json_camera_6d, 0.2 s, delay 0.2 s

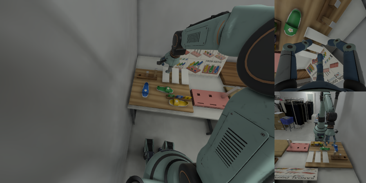R 212 -175 647, 4 20 98, 13 -97 20, 50, tips 0 -33 147, 28 16 146, -29 16 146. Base. Camera 1465, 0 -52 -85
{"arm": {"position": [0.212, -0.175, 0.647], "rotation": [-0.990, -0.122, 0.063, 0.132, -0.972, 0.195], "gripper": 0.050, "thumb": [0.000, -0.033, 0.147], "index": [0.028, 0.016, 0.146], "middle": [-0.029, 0.016, 0.146]}, "base": [0.000, 0.000, 0.000]}

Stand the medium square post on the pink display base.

{"arm": {"position": [0.151, -0.183, 0.689], "rotation": [-0.991, -0.113, 0.066, 0.127, -0.956, 0.266], "gripper": 0.050, "thumb": [0.000, -0.033, 0.147], "index": [0.029, 0.016, 0.146], "middle": [-0.029, 0.016, 0.146]}, "base": [0.000, 0.000, 0.000]}
